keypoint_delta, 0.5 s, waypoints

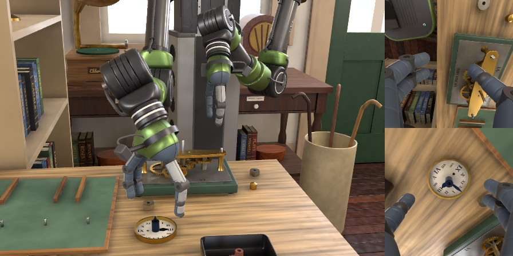R -61 368 677, -1 100 2, -79 -2 62, 94, tips 0 -56 146, 12 55 147, -12 55 147. L 67 300 990, -1 100 0, 12 0 -99, 51, tips 0 35 146, 12 -34 146, -12 -34 147. Base. Camera 441, 1 32 95, 100 -2 0

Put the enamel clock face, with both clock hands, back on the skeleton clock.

R501524500496499502504500496t500500500i500500500m500500500 L515538519501500495500500504t500500500i500500500m500500500 B500500500
